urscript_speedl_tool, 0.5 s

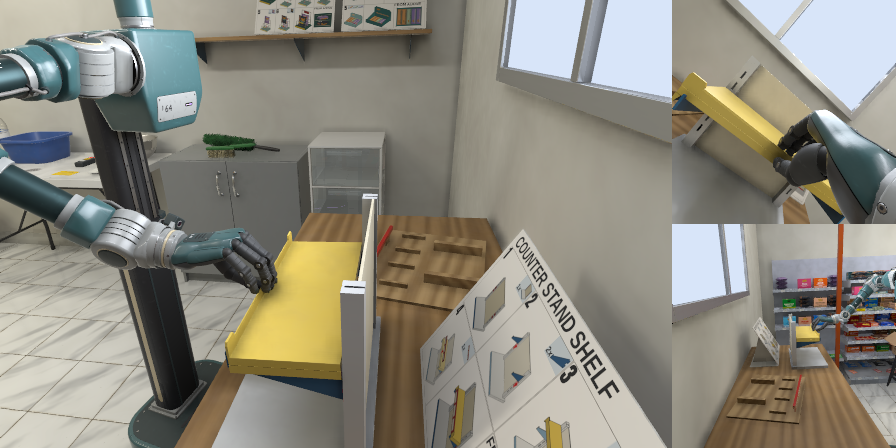R -123 336 552, 65 75 -9, 76 -65 -1, 3, tips 15 38 124, 21 57 126, 4 56 125, -13 57 121, -28 51 108. Base. Camera 541, -1 40 92, 100 3 0

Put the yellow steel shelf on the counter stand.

speedl(in_tool([-0.001, 0.001, 0.000, 0.00, 0.00, 0.00]), a=5)
rq_move(187)
set_thumb([0.000, -0.027, 0.001])
set_index([0.000, 0.021, -0.001])
set_middle([0.000, 0.021, 0.001])
set_ring([0.000, 0.019, 0.000])
set_little([-0.003, 0.030, 0.002])
set_base([0.000, 0.000, 0.000])
